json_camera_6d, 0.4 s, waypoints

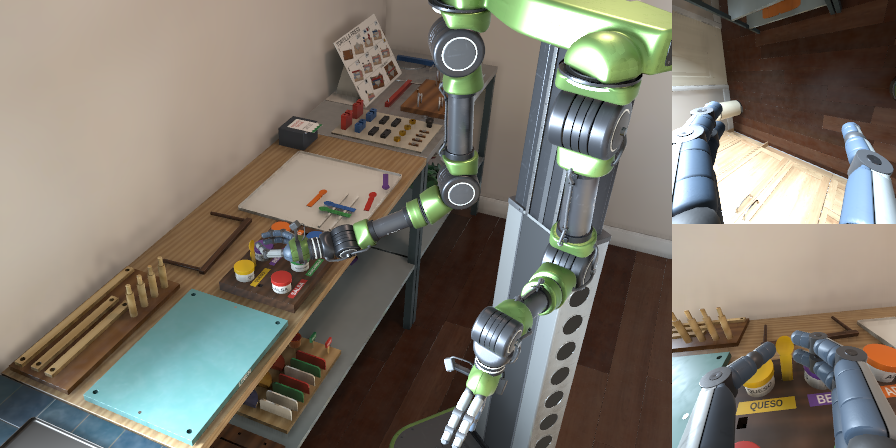R -202 52 2018, -87 -14 47, 48 -51 72, 17, tips 0 -18 146, 12 16 146, -12 17 147. L 251 412 1423, -35 93 11, 43 6 90, 126, tips 0 75 145, 12 -74 147, -12 -74 147. Base. Camera 1305, 0 -83 -56
{"right": {"position": [-0.202, 0.052, 2.018], "rotation": [-0.135, -0.851, -0.508, 0.476, -0.505, 0.720], "gripper": 0.017, "thumb": [0.000, -0.018, 0.146], "index": [0.012, 0.016, 0.146], "middle": [-0.012, 0.017, 0.147]}, "left": {"position": [0.251, 0.412, 1.423], "rotation": [-0.834, -0.364, 0.415, 0.426, 0.056, 0.903], "gripper": 0.126, "thumb": [0.000, 0.075, 0.145], "index": [0.012, -0.074, 0.147], "middle": [-0.012, -0.074, 0.147]}, "base": [0.000, 0.000, 0.000]}

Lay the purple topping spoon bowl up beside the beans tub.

{"right": {"position": [-0.203, 0.053, 2.016], "rotation": [-0.135, -0.849, -0.510, 0.476, -0.508, 0.718], "gripper": 0.018, "thumb": [0.000, -0.018, 0.145], "index": [0.012, 0.017, 0.147], "middle": [-0.012, 0.017, 0.147]}, "left": {"position": [0.251, 0.414, 1.422], "rotation": [-0.834, -0.365, 0.415, 0.426, 0.054, 0.903], "gripper": 0.126, "thumb": [0.000, 0.075, 0.145], "index": [0.012, -0.074, 0.147], "middle": [-0.012, -0.074, 0.147]}, "base": [-0.037, -0.029, 0.000]}
